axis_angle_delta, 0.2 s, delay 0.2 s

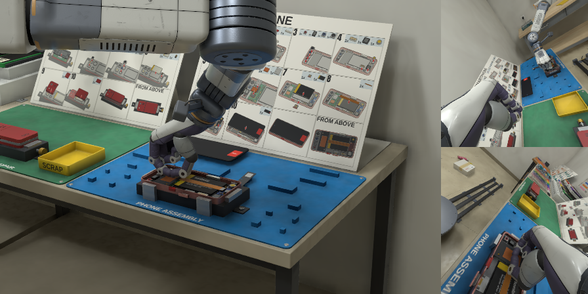R 484 -317 25, 0 0 -100, 24 97 0, 0, tips 18 39 105, 20 50 106, 7 45 65, -10 42 58, -21 41 53. L 674 10 266, -5 -20 -98, -3 98 -20, 0, tips 14 -39 123, 21 -48 125, 4 -49 124, -12 -51 122, -28 -53 110. Base. Camera -652 -806 561, 88 31 -36, 32 -95 -1

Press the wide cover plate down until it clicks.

right position: 0.0 -0.1 1.3; rotation: -0.84 0.54 -0.10 0.2; gripper: 0.0; thumb: 0.0 0.3 0.0; index: 0.1 -0.3 0.0; middle: 0.0 0.0 0.0; ring: 0.0 0.0 0.0; little: 0.0 0.0 0.0
left position: 0.1 -0.1 0.0; rotation: 0.53 0.84 -0.02 0.1; thumb: 0.0 -0.3 -0.1; index: 0.0 -0.3 0.0; middle: 0.0 0.0 0.0; ring: 0.0 0.0 0.0; little: 0.0 0.0 0.0
base: 0.0 0.0 0.0
